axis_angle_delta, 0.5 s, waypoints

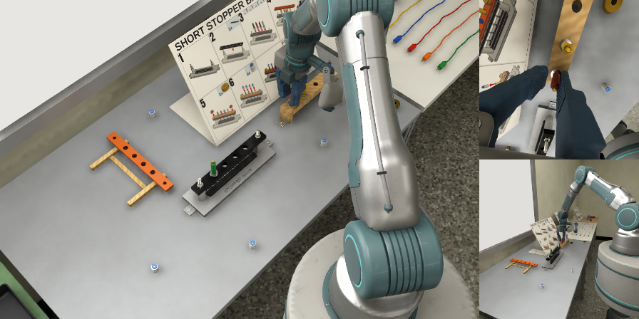R 546 -305 75, 0 0 -100, -100 -9 0, 19. Camera -98 416 1187, 43 -36 -82, -64 -77 0

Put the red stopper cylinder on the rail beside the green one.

position: 0.0 0.0 0.3; rotation: -0.54 -0.82 0.19 0.1; gripper: 0.0
